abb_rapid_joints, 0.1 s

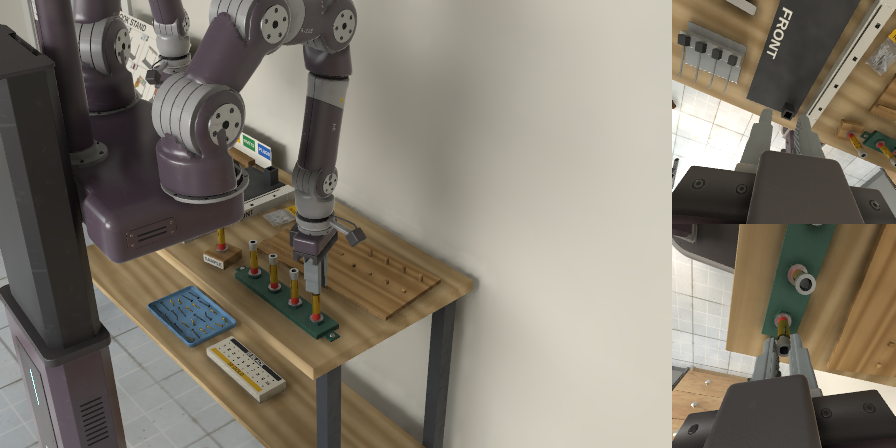R joints -13 44 49 100 -1 -13 -107, 299 -133 852, 0 0 -100, 86 51 0, 15. L joints 42 21 49 89 0 21 -22, 320 421 982, 0 0 -100, 34 -94 0, 27. Torso joints 851. Base. Camera -435 -1180 1749, 51 69 -52, 80 -60 0
T_ROB_R: MoveAbsJ [-12.8,43.7,48.6,99.9,-0.9,-12.6,-106.9], vmax, fine, tool0;
T_ROB_R: g_MoveTo 15.2;
T_ROB_L: MoveAbsJ [41.8,20.5,49.0,89.2,-0.2,21.4,-21.9], vmax, fine, tool0;
T_ROB_L: g_MoveTo 26.8;
Set_torso [850.8];
Set_base [0.0,0.0,0.0];

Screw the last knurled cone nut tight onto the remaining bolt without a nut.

T_ROB_R: MoveAbsJ [-12.5,44.0,48.2,99.9,-2.2,-12.2,-78.9], vmax, fine, tool0;
T_ROB_R: g_MoveTo 0.3;
Set_base [-0.2,0.2,0.0];
